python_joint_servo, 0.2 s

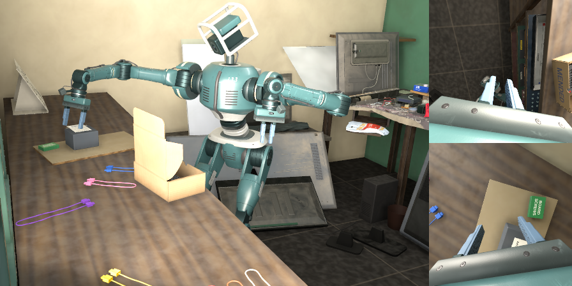R joints 109 73 -108 80 92 -74 1, 518 -509 941, 30 -2 -95, 9 -99 5, 73. L joints 84 81 -65 129 -84 100 -97, 349 327 977, 13 -1 -99, 57 -82 8, 22. Torso joints 323. Base. Camera 1936 939 1516, -84 -44 -31, -48 88 3
right.servo_j([1.907, 1.271, -1.882, 1.399, 1.611, -1.297, 0.020])
right.gripper.move(0.073)
left.servo_j([1.467, 1.414, -1.133, 2.244, -1.469, 1.747, -1.700])
left.gripper.move(0.022)
torso.move(0.323)
base.move(0.000, 0.000, 0.000)

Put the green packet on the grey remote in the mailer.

right.servo_j([1.867, 1.251, -1.874, 1.183, 1.648, -1.240, -0.017])
left.servo_j([1.465, 1.414, -1.134, 2.244, -1.471, 1.746, -1.700])
